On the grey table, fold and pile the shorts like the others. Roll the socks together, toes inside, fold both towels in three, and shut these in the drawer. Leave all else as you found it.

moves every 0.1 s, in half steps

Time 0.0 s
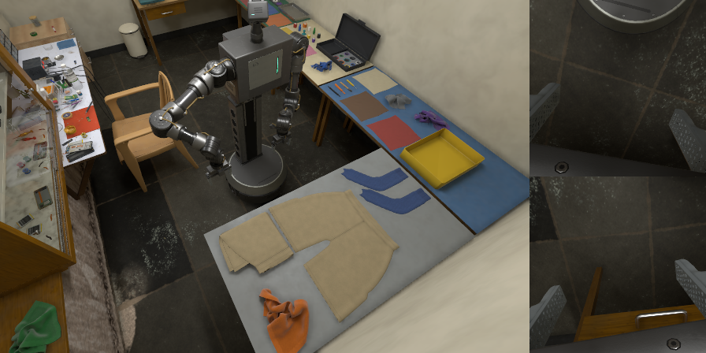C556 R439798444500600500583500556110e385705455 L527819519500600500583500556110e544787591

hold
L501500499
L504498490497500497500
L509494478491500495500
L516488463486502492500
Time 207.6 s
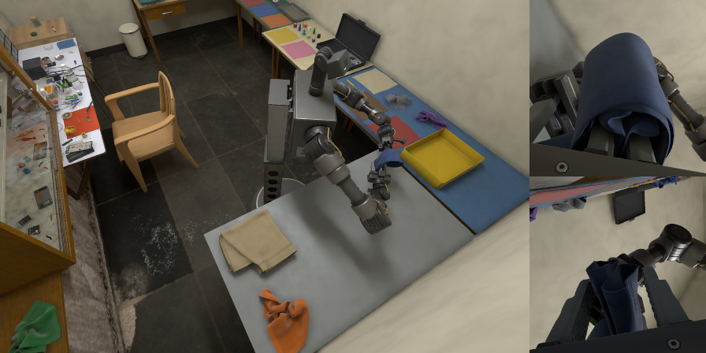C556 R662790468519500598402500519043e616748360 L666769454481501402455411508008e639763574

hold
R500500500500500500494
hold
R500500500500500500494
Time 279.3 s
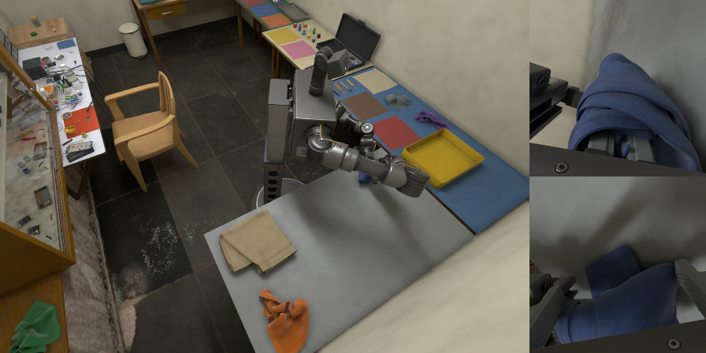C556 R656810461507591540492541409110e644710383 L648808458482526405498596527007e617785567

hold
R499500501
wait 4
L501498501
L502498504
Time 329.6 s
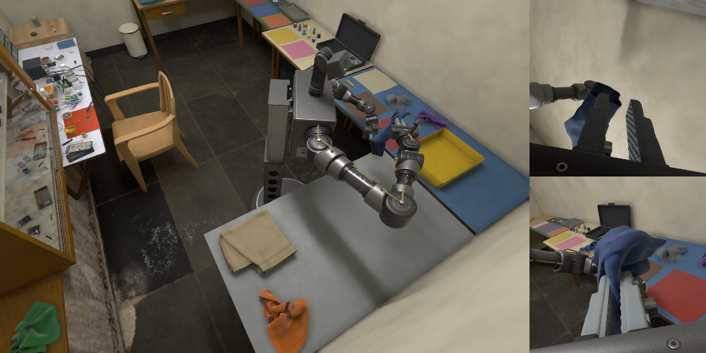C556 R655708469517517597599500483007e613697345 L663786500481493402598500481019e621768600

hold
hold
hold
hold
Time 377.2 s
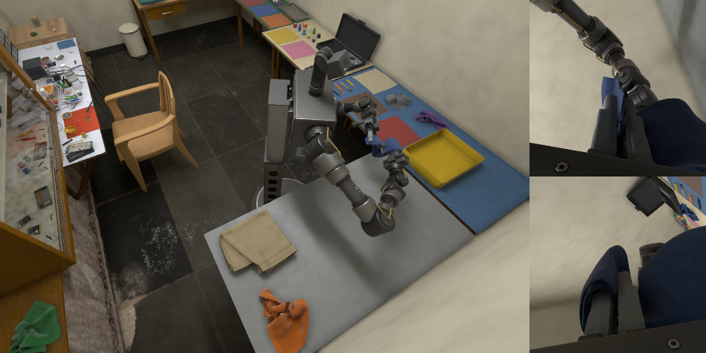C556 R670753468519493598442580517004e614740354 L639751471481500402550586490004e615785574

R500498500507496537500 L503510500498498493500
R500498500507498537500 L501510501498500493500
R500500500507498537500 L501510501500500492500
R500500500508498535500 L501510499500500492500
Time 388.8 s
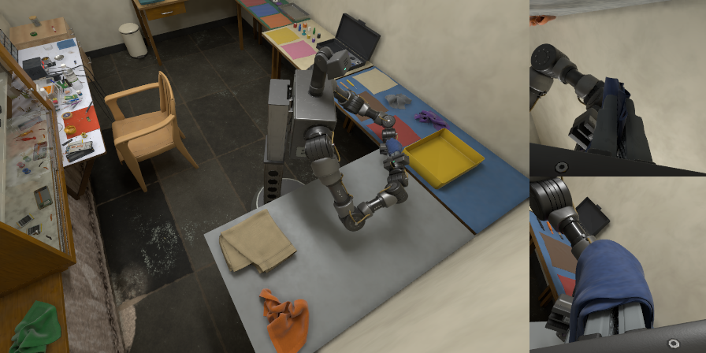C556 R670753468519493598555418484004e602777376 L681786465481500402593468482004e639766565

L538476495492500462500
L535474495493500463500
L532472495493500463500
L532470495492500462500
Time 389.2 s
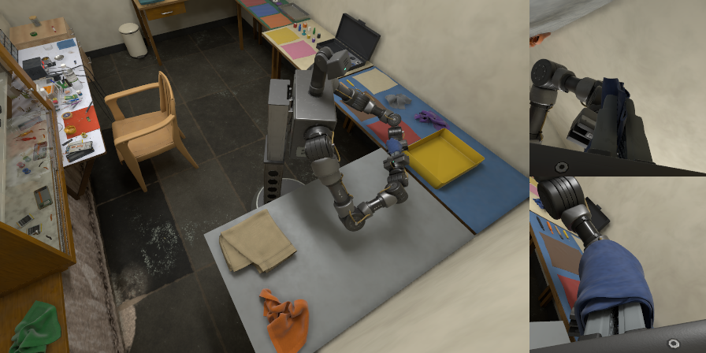C556 R670753468519493598555418484004e602777376 L687781464481500402583447484004e645759562

L528470496493500463500
L527468498493498463500
L524466498493498463500
L523466499492500462500
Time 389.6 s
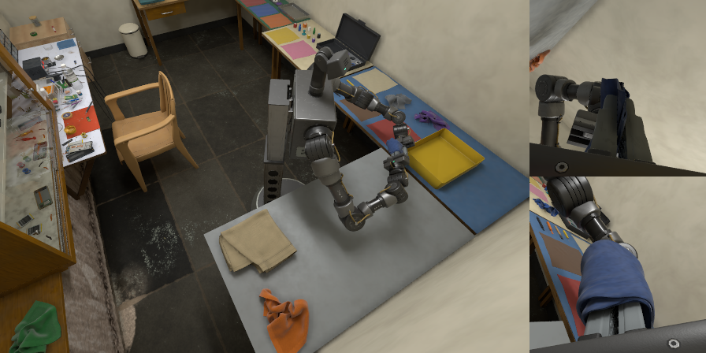C556 R670753468519493598555418484004e602777376 L693774463481500402565425488004e648753561

L521464498492500462500
L517464497493500463500
L513462498492500462500
L508462500492500462500
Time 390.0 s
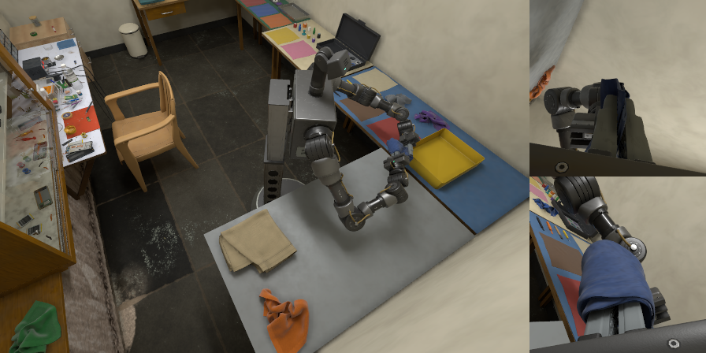C556 R670753468519493598555418484004e602776376 L696767463481500402542410492004e651749562

L504462501492500462500
L501462501493500463500
L501460501492500462500
L503460500492500462500
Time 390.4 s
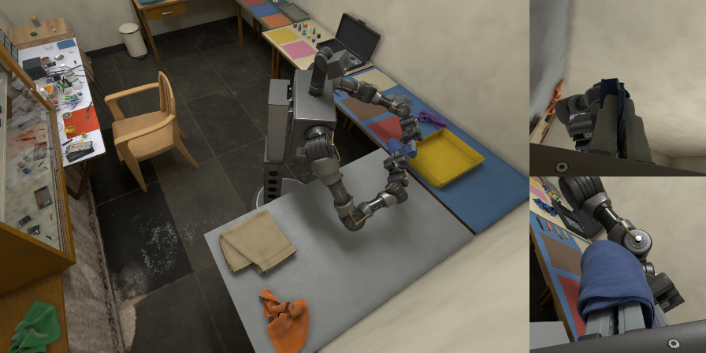C556 R670753468519493598555418484004e602776376 L696759463481501402517402496004e652745565

L500462500492500462500
L500464500490500464500
L499464501490500464500
L494466503493500463500
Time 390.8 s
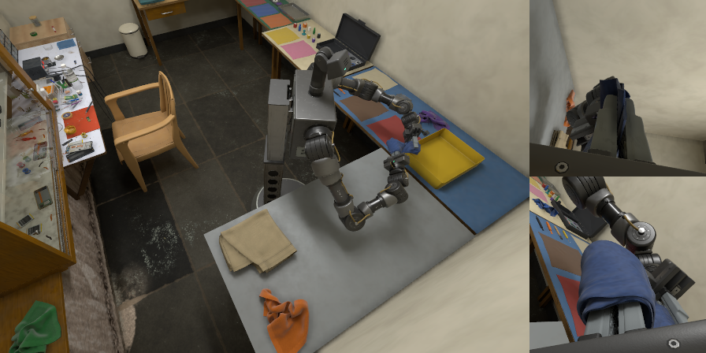C556 R670753468519493598554418484004e602776376 L696753463481500402495400501004e653743568

L492466503493498463500
L486466503492500462500
L485466505490500461500
L485468505492500462500
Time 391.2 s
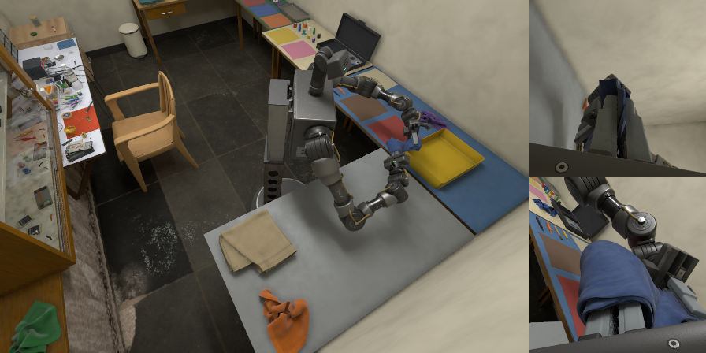C556 R670752468519493598554418484004e602776376 L693746463482501402466406506004e653740572

L483470506490500464500
L480470503490500464500
L479472505492500462500e495500520
L476472505492500462500e495498520
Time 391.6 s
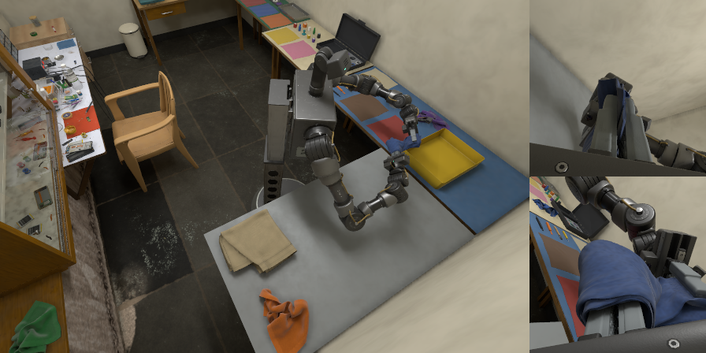C556 R670752468519493598554418484004e602777376 L689741464482501402443419510004e652739577

L473474505492500462500
L473476508490500464500
L472480507490500464500
L472484507490500464500
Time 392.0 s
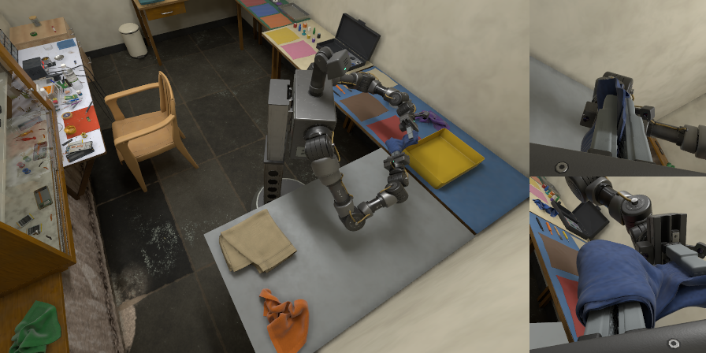C556 R670752468518493598554418484004e602776376 L684738465482500402426434514004e651739581

L472486507493500463500
L472486507493500463500
L472488507492502465500
L476492505492502471500
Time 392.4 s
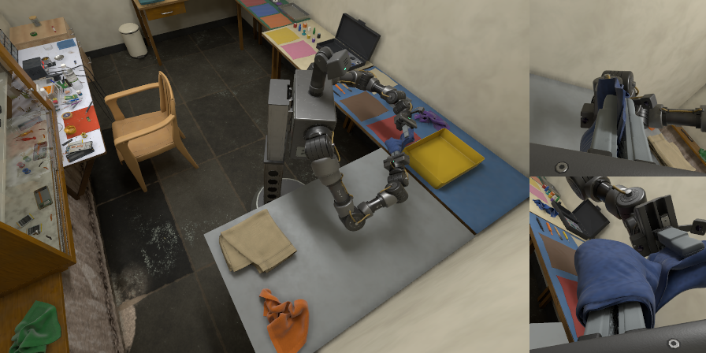C556 R670752469518493598554418484004e602776376 L678735466482500402411458517004e649738586

L482494505494502478500
L489496503498500487500
hold
hold
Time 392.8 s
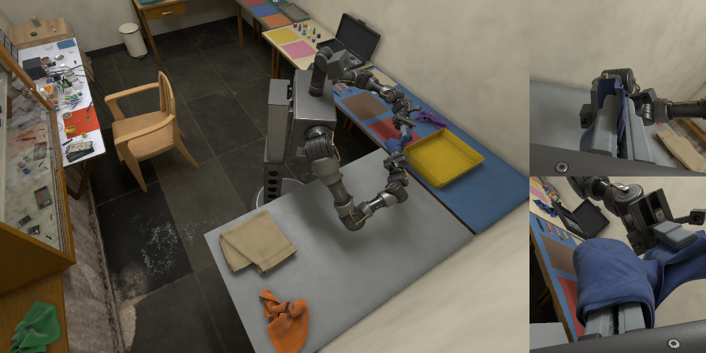C556 R670752469518493598554418484004e602776376 L676735466482501402408466517004e649737587

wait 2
L494500500497500494500
L489502503495500487500
L483504503494502478500
L479506505493502472500
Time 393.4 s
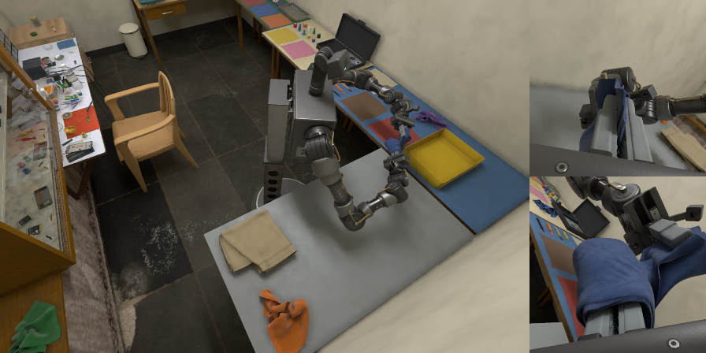C556 R670752469518493598554418484004e602776376 L675736467482500402405474518004e648738588

L479508505493502469500
L479508505493500469500
L482508505492500468500
L480508503492502468500
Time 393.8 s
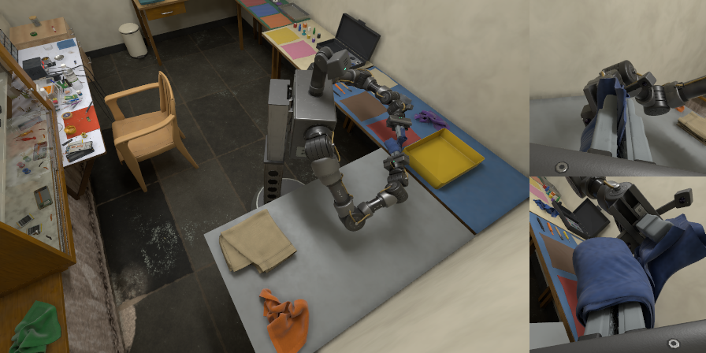C556 R670753468518493598555418484004e602776376 L671737467481500402402493519004e647738591

L483508503493502469500
L483508503493500469500
L483508503492500468500
L483510503493500466500
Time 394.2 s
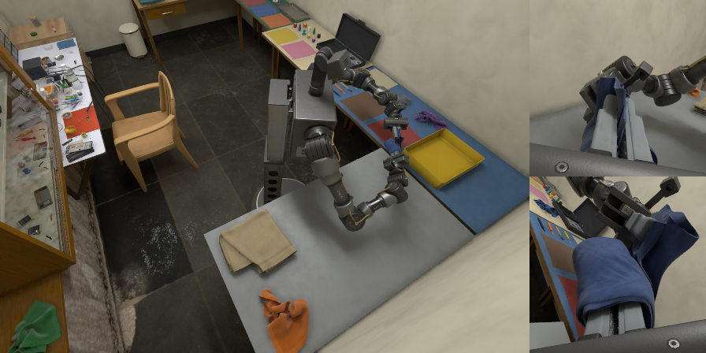C556 R670753468518493598555418484004e602776376 L668739468481499402403516518004e646738592

L485510505495502468500
L486510503493502469500
L487512502493502469500
L487514502493500469500
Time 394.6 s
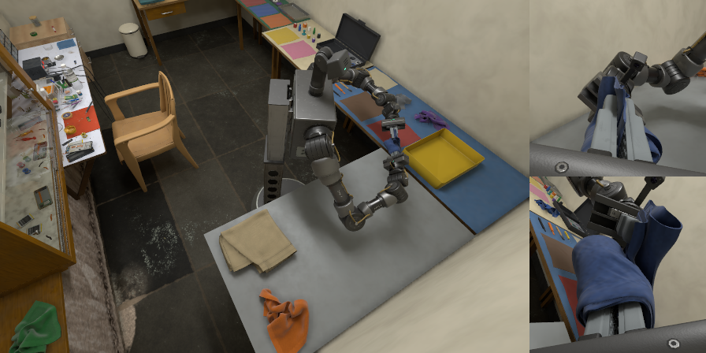C556 R670753469518493598555418484004e602776376 L665741468481500402410541517004e645739593

L487514502495500468500
L489514503495502468500
L489514503493502469500
L490516502495502470500
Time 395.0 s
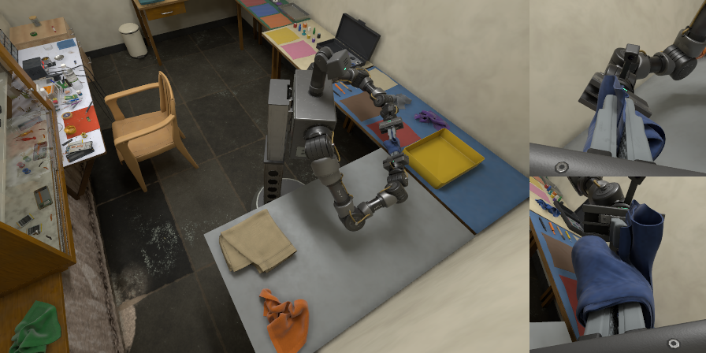C556 R669753469518494598555418485004e602776376 L664744469481499402422561515004e645739594

L490516502495502470500
L490516502496502469500
L492516503496502475500
L493514502498502482500
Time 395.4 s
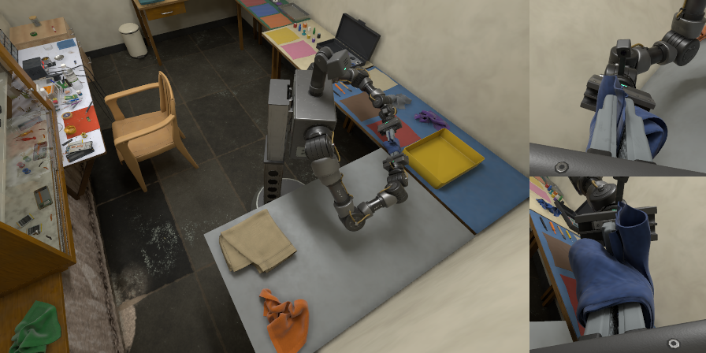C556 R669754469518494598555418485004e602776376 L663746469481499402437576512005e644739595

hold
hold
hold
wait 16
L500500500500500500500
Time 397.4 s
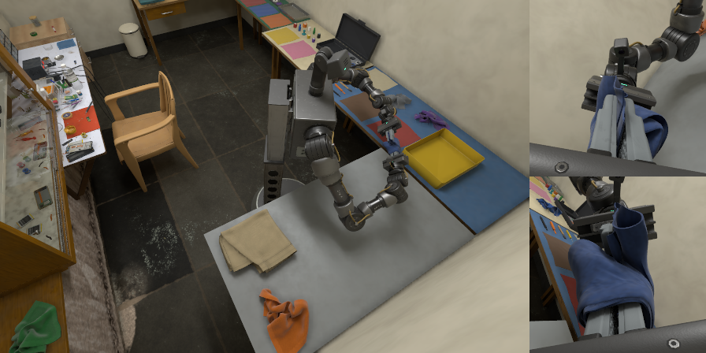C556 R669754469518494598555418485004e602776376 L663746469481499402440579511005e644739595

hold
hold
hold
L500500500500500500500
hold
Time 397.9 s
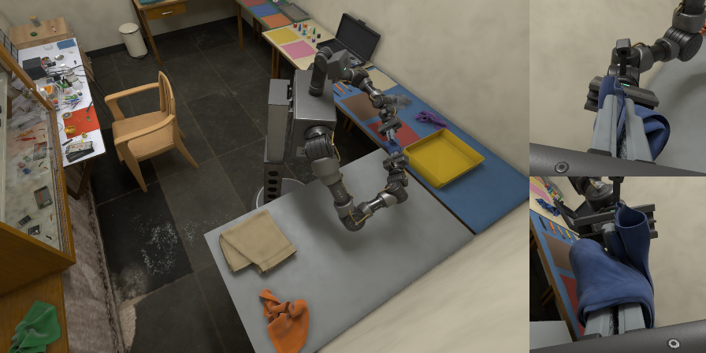C556 R670753469518494598555418485004e602776376 L663745469482498402441580510004e644739595

hold
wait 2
L497504500501500501512
hold
hold
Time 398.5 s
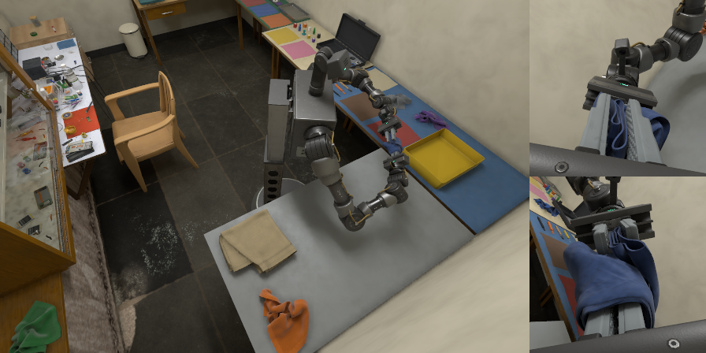C556 R670753468519493598555418484004e602776376 L663746469482499402441580510016e644739595

hold
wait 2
L496502502501502501500
L487506502503502503500
L482506502504502504500
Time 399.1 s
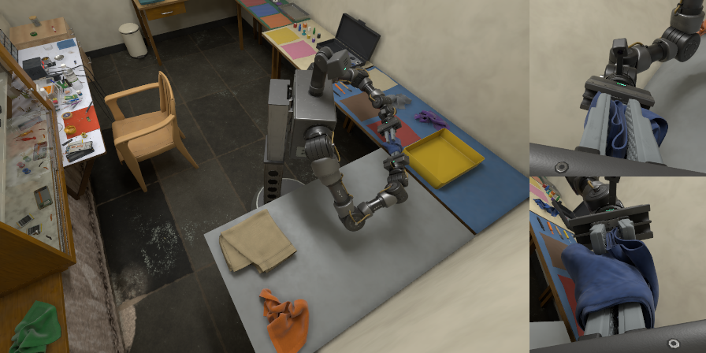C556 R670753468519493598555418484004e602776376 L662746469481499402440579511016e644739595

L480502503
L480498503
L479498505
L480500506501498501500
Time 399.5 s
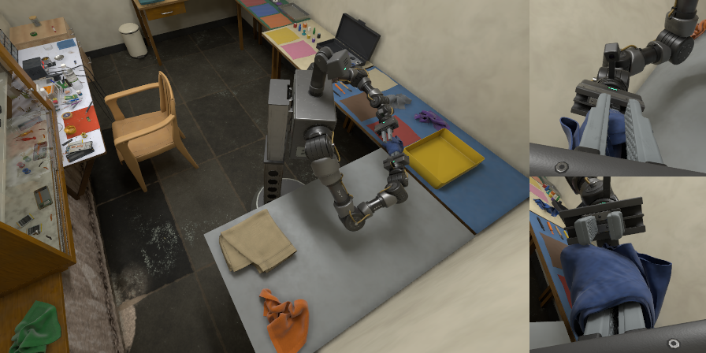C556 R670753468519493598555418484004e602776376 L658746470480500402439578512016e643739597

L480500506
L480502506500500503500
L480504506
L482506508500500503500
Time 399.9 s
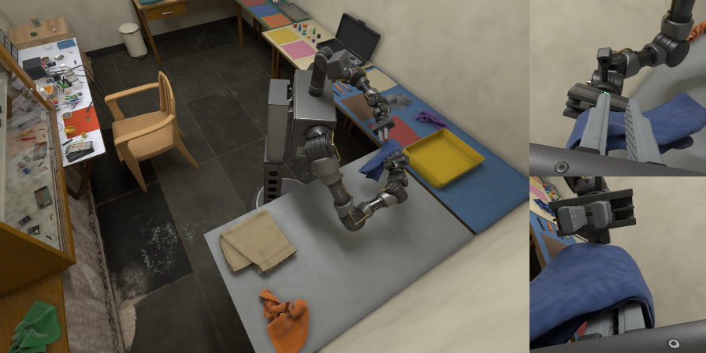C556 R670753468519493598555418484004e602776376 L654747471481501402438577512016e642740599

L482508508500500503500
L483508509
L485508508501500501500
L492506506501500501500
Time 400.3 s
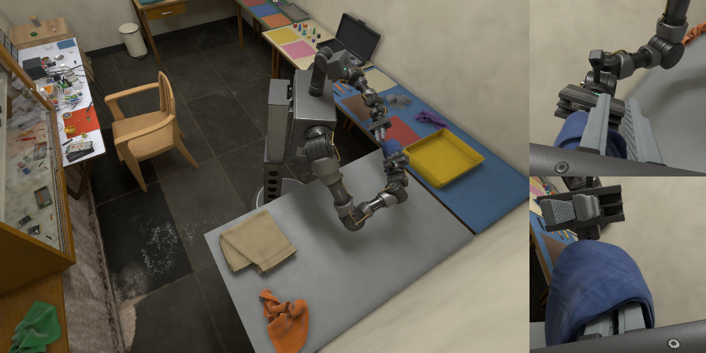C556 R670753468519493598555418484004e602776376 L651748472481500402437577512016e640741601

hold
L500500500
hold
hold
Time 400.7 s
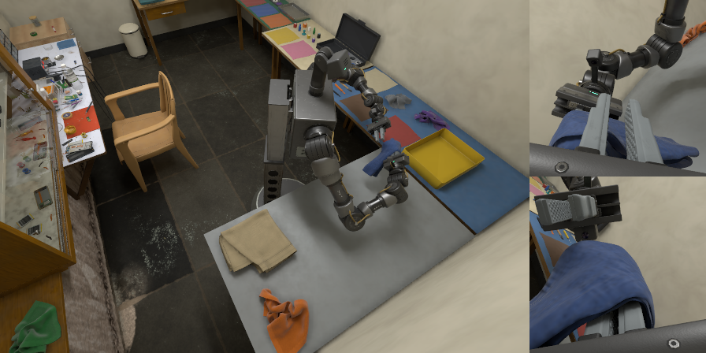C556 R670753468519493598555418484004e602776376 L651749473481501402436576513016e640741601

hold
hold
hold
hold
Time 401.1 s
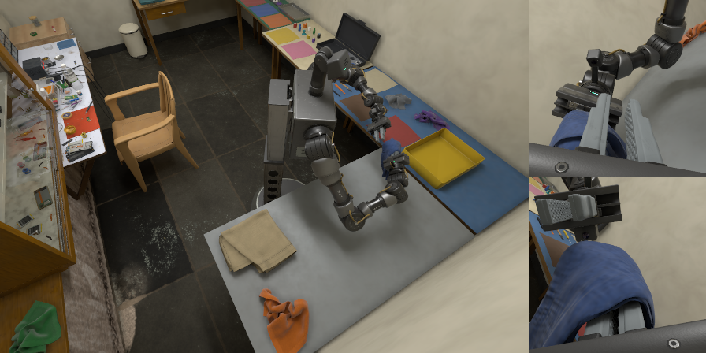C556 R670753468519493598555418484004e602776376 L651749473481501402436576513016e640741601

hold
hold
hold
hold
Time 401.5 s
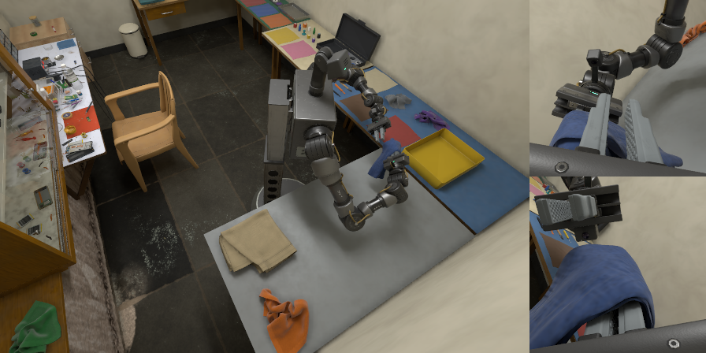C556 R670753468519493598555418484004e602776376 L651749473481501402436576513016e640741601

hold
hold
hold
hold
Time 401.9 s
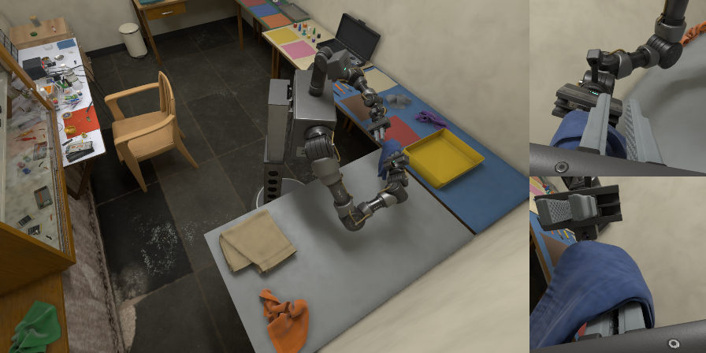C556 R670753468519493598555418484004e602776376 L651749473481501402436576513016e640741601

hold
hold
hold
hold
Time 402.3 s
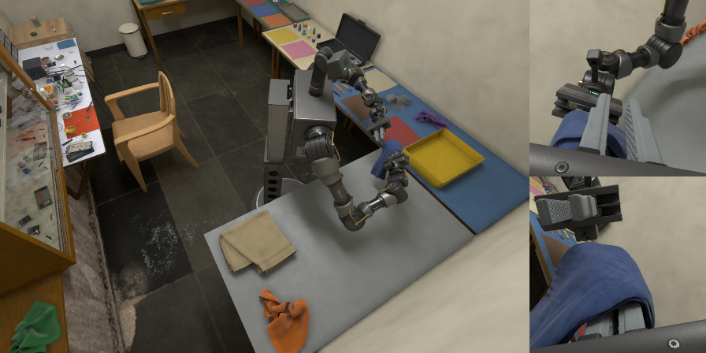C556 R670753468519493598555418484004e602776376 L651749473481501402436576513016e640741601

hold
hold
hold
hold
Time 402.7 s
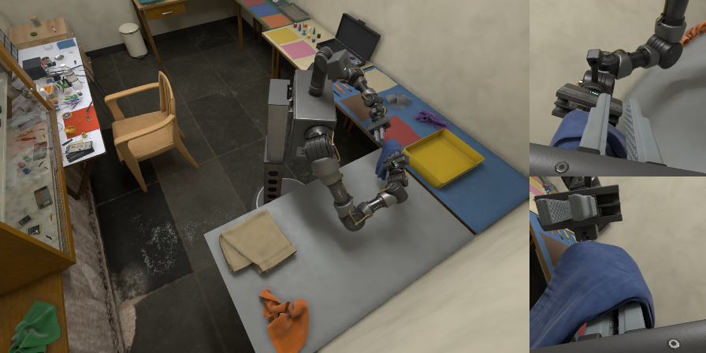C556 R670753468519493598555418484004e602776376 L651749473481501402436576513016e640741601

hold
hold
hold
hold
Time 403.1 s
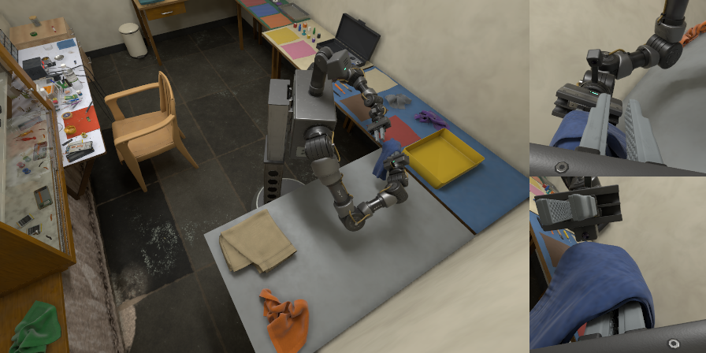C556 R670753468519493598555418484004e602776376 L651749473481501402436576513016e640741601

hold
hold
hold
hold
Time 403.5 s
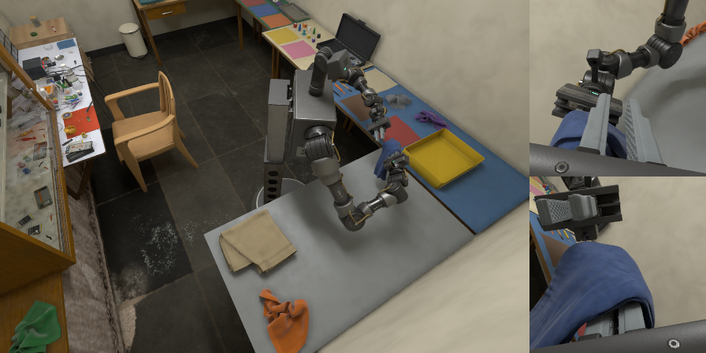C556 R670753468519493598555418484004e602776376 L651749473481501402436576513016e640741601

hold
hold
hold
hold
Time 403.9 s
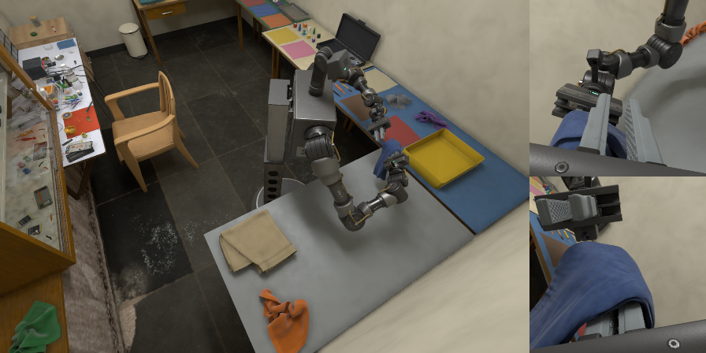C556 R670753468519493598555418484004e602776376 L651749473481501402436576513016e640741601

hold
hold
hold
hold
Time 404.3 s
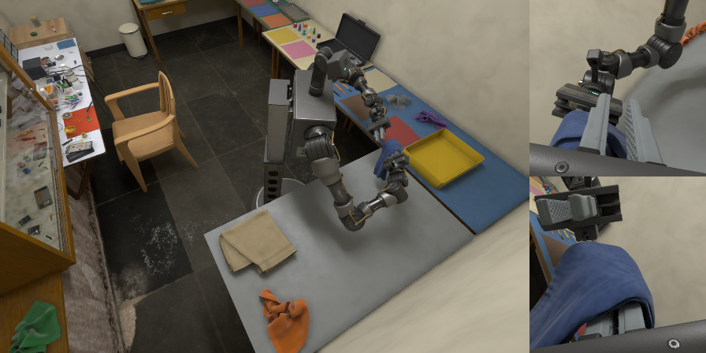C556 R670753468519493598555418484004e602776376 L651749473481501402436576513016e640741601

hold
hold
hold
hold
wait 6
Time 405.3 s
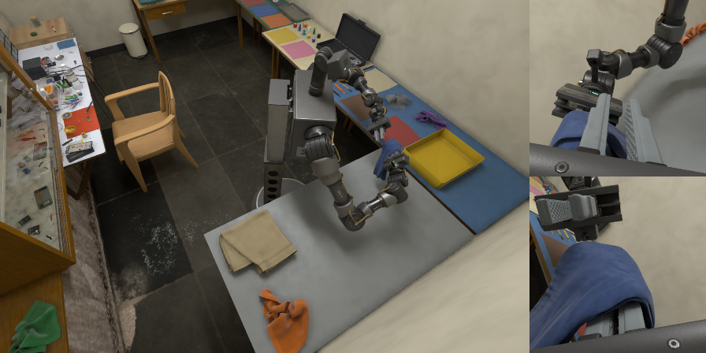C556 R670753468519493598555418484004e602776376 L651749473481501402436576513016e640741601

L500502506502500507540
L502504513503500517540
L503508520505500527540
L504510525507500534540
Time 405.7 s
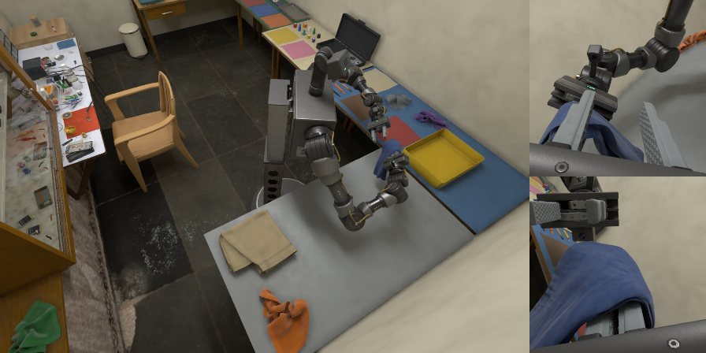C556 R670753468519493598555418484004e602776376 L651750475481501402427567515052e638741603

L504510528507500539532
L504510528507500539500
L505510527507500539500
L505512524508500538500
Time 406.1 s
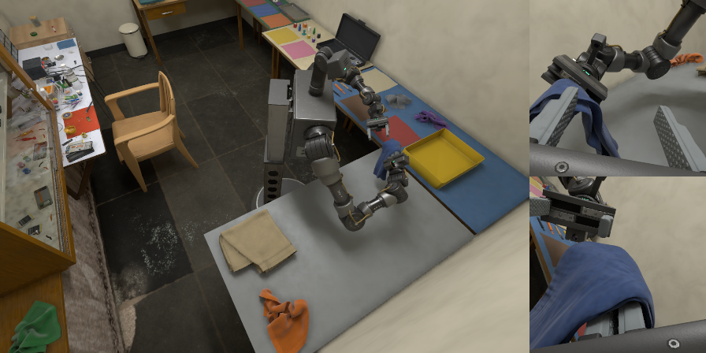C556 R670753468519493598555418484004e602776376 L652752481481500402412543517077e635742606

L505512524508500538500
L505512521507500539500
L505510518507500539500
L506512514507500539500
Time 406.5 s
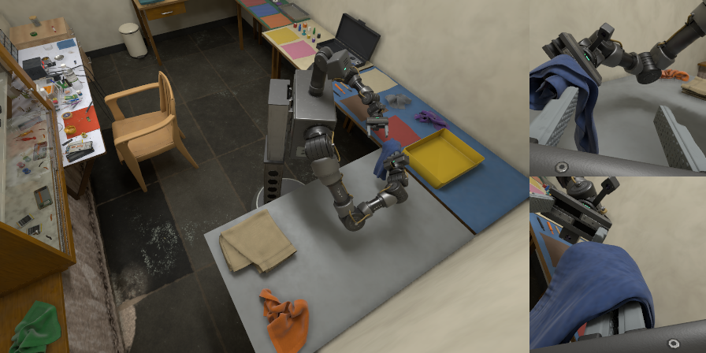C556 R670753468519493598555418484004e602776376 L653754485481500402404520519077e632743609

L507514513508500538500
L509514508508500538500e497500503
L509512508508500538500
L509512505508500538500
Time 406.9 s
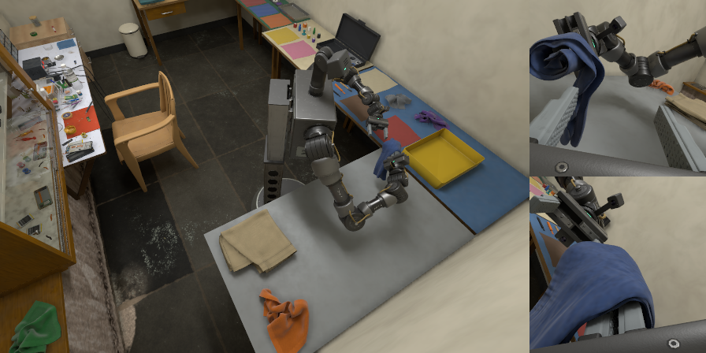C556 R670753468519493598555418484004e602776376 L655757487481500402402489519077e631744610

L509514505508500538500
L509514505507500539500
L509514505507500539500
L509516505508500538500
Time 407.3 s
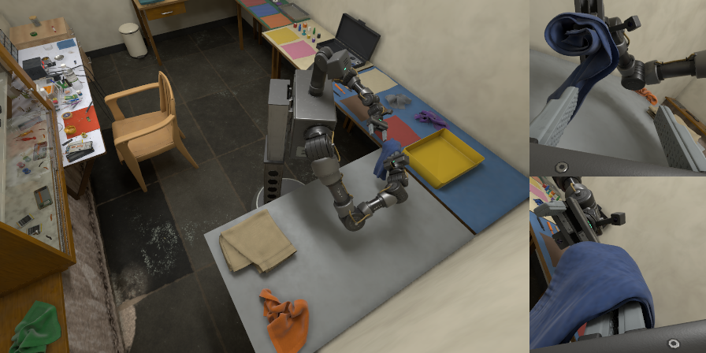C556 R670753468519493598555418484004e602776376 L657760488481499402409462518077e631746609

L509516505508500538500
L509516505508500538500
L507514504508500538500
L507514504508500538500
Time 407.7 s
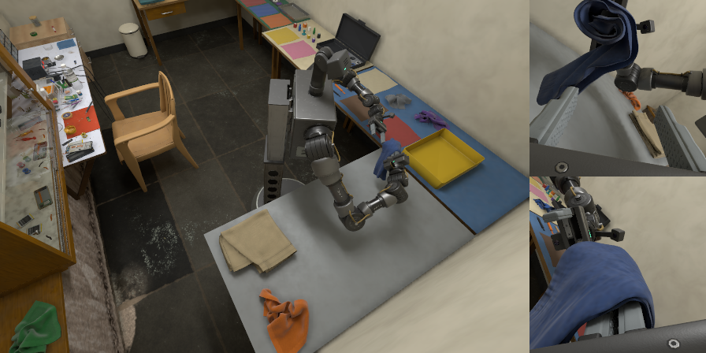C556 R670753468519493598555418484004e602776376 L658763489481500402423438515077e630748609

L507516504508500541500
L507516504508500541500
L506516503508500538500
L506516503508500538500
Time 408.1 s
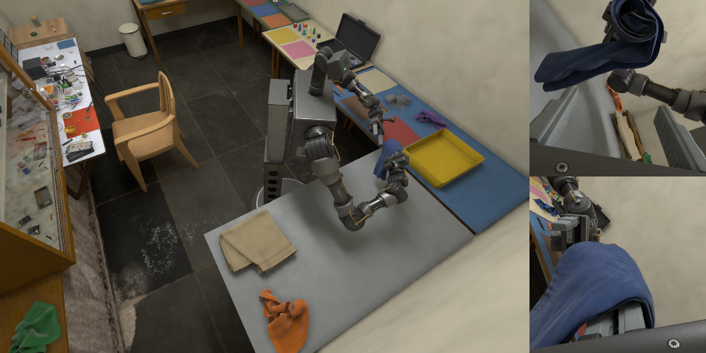C556 R670753468519493598555418484004e602776376 L659766490481500402441420512077e629750608

L506516503508500538500
L506516503508500538500
L506516503508500538500
L506516503508498538500
